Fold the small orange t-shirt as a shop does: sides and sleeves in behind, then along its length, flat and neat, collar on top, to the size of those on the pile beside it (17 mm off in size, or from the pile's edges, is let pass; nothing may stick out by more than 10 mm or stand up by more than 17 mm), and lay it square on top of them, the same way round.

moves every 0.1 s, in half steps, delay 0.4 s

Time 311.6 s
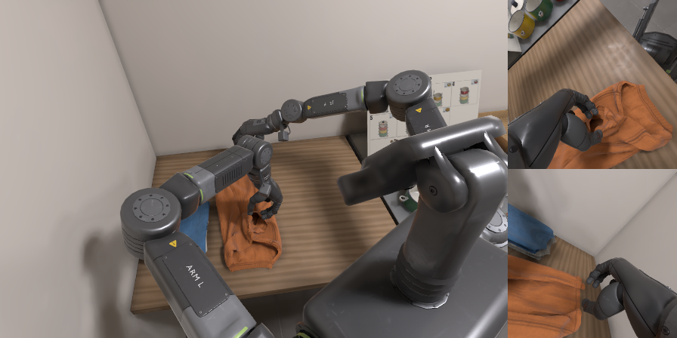C544 R487658443470595505406470516028t515525624i524568625m506568625r490540566l479539559e591593409 L497669383453588491414452483028t515475624i524432625m506431625r490460566l478460559e453600326

L498530497
L496524498
L496516498
L493508497
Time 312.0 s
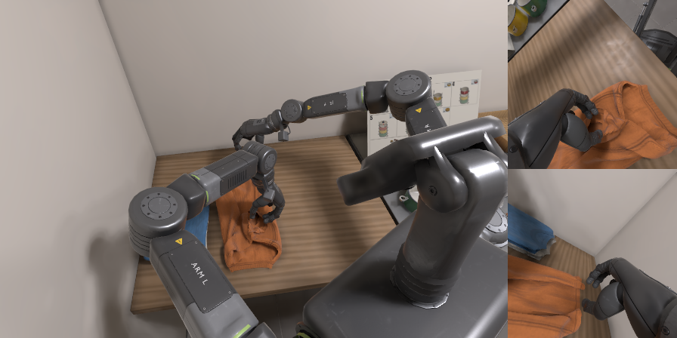C544 R487658443470595505406469516028t515525624i524568625m506568625r490540566l479539559e591593409 L498674383451587491415450484028t515475624i524432625m506431625r490460566l478460559e455602328

L488502496t500497500i499501500m500501500
L482498494t501491498i499504499m500504499r500500498l501500498
L477496493t501487497i499506499m500506499r500500497
L475496494t501491498l501500497
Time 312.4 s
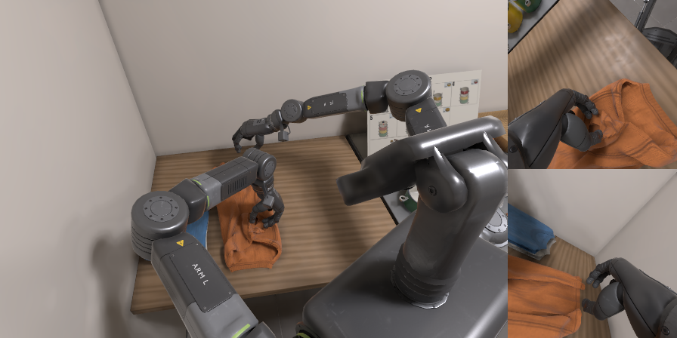C544 R487658443470595505406470516028t515525624i524568625m506568625r490540566l479539559e591593409 L498679383451587491415450484028t515475624i524432625m506431625r490460566l478460559e455605328

L474496495t500498500i500502500m500502500r500500497
L475496494t500502501r500500497l500500498
L475496494t499504502l500500498
L477494493r500499498l500499498
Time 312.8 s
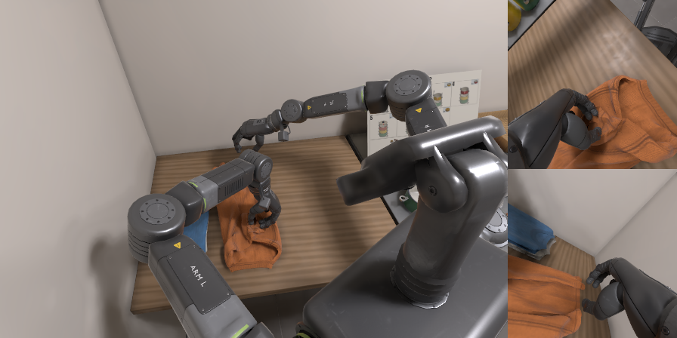C544 R487658443470595505406469516028t515525624i524568625m506568625r490540566l479539559e591593409 L496680383451587491415451484021t515470623i523434625m506433624r490460565l479460558e453605327

L478494495t500503501m500499501l500499500
L476494496501500502500i500500501r500499501l500500501e492492491
L476494496t500501500l500501502
L481494495r500500502
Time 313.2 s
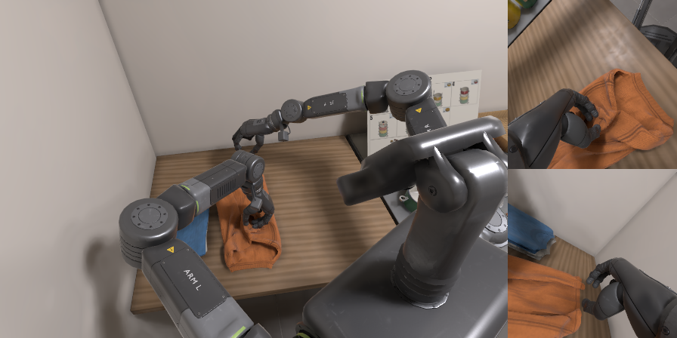C544 R487658443470595505406469516028t515525624i524568625m506568625r490540566l479539559e591593409 L490679382451587491415451484014t516466623i523437624m506437624r490460561l479460555e450605324

L490496495t500504500i501497500m500498500r500500502l500500502
Lt500506500i501495500m500496500l500500502
Lr500500502
Lr500500502l500500502
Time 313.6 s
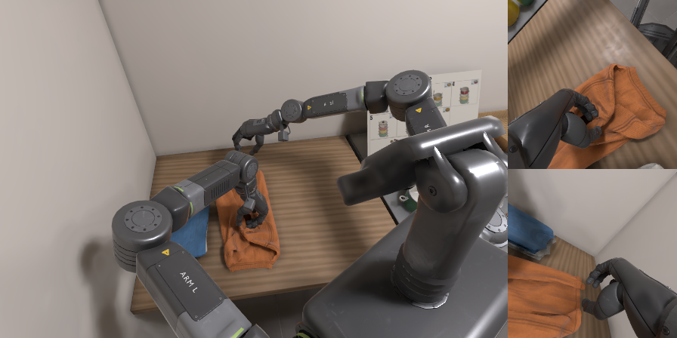C544 R487658443470595505406470516028t515525624i524568625m506568625r490540566l479539559e591593409 L486679382451587491415450484017t515468624i523437625m506436625r490459561l479460555e448604322

hold
Lr500500502
L498492497r500501501
L495486496l501501501
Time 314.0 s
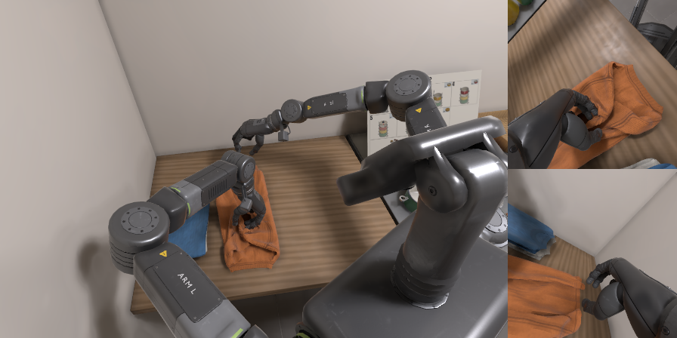C544 R487658443470595505406469516028t515525624i524568625m506568625r490540566l479539559e591593409 L484678381451587491415450484024t515472624i524433625m506433625r490459563l478460557e448604322

L493480497499502498500r500501501
L493478497
L491476496
L491474496
L488472496
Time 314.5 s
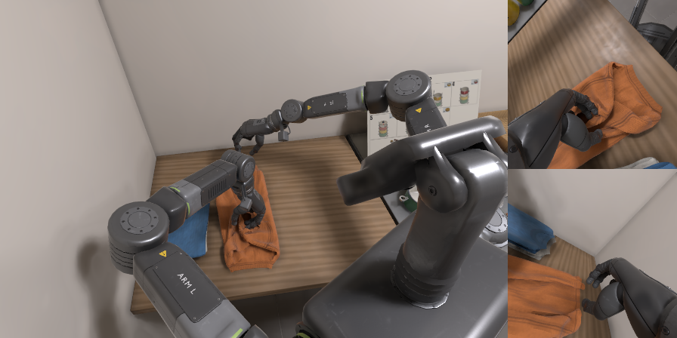C544 R487658443470595505406469516028t515525624i524568625m506568625r490540566l479539559e591593409 L484677381451587491415450484027t515474624i524432625m506432625r490460566l478461559e447604321

L488470496
L485468495
L486468497
L488466496e499482494
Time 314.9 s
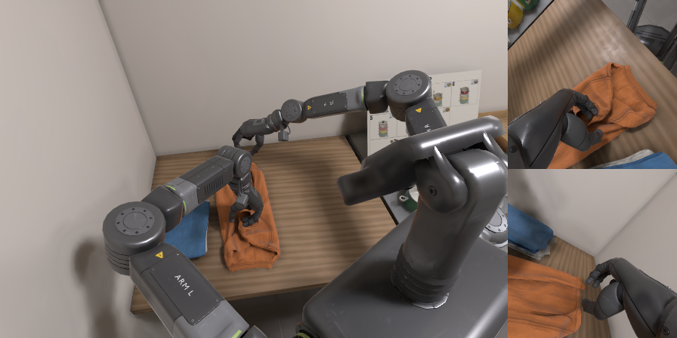C544 R487658443470595505406469516028t515525624i524568625m506568625r490540566l479539559e591593409 L483674381451587491414451485027t515474624i524432625m506432625r491460566l479461560e447602320

L491466496e501476494
L491464496e501478494
L491464496e500486496
L495474496
